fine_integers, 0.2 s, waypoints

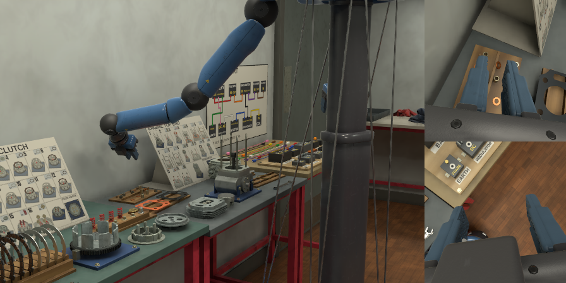R 363 -388 1101, 44 -27 -86, -26 -95 17, 70. L 507 512 949, 51 -57 -64, -75 -66 -1, 20. Base. Camera -1410 1319 1349, 84 -51 -17, -52 -85 0
36347,-38816,110076,28044,-3090,7098,7000,50750,51192,94896,23413,-10676,10916,2007,0,0,0

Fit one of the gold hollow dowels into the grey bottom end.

36292,-38946,110047,28049,-3097,7103,7000,50688,51085,94972,23421,-10684,10916,2007,346,1283,-755
